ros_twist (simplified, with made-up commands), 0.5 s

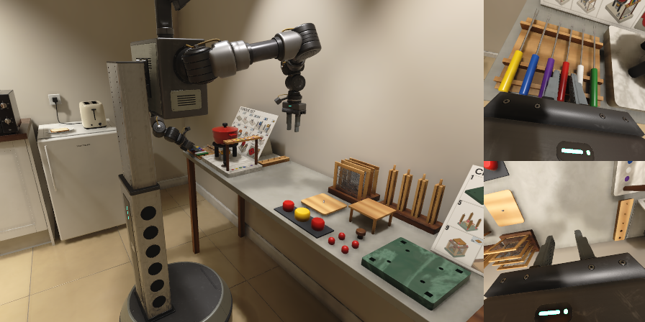R 563 -184 272, 0 -1 -100, -3 100 -1, 40. L 367 452 29, 79 -2 -61, -2 -100 0, 20. Base. Camera -373 -1180 587, 52 79 -33, 84 -55 0

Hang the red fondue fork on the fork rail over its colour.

right_twist: {linear: {x: 0.000, y: 0.000, z: 0.000}, angular: {x: 0.00, y: 0.00, z: 0.00}}
right_gripper: {position: 0.040}
left_twist: {linear: {x: 0.001, y: 0.001, z: 0.000}, angular: {x: 0.00, y: 0.01, z: -0.01}}
left_gripper: {position: 0.000}
cmd_vel: {linear: {x: 0.000, y: 0.000}, angular: {z: 0.000}}
